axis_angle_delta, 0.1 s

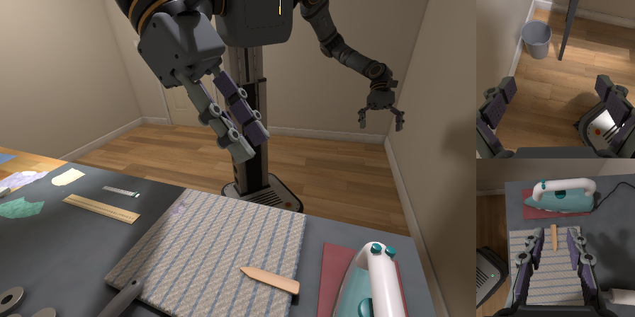R 717 -346 1059, 44 36 -82, 64 -77 0, 33. L 458 276 814, 58 -47 -66, -56 -83 10, 106. Camera 931 -433 1172, -81 28 -52, 38 92 -9

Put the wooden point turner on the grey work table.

right position: 0.0 -0.1 -0.7
left position: 0.0 0.0 -0.7; rotation: 0.07 -1.00 -0.02 0.1
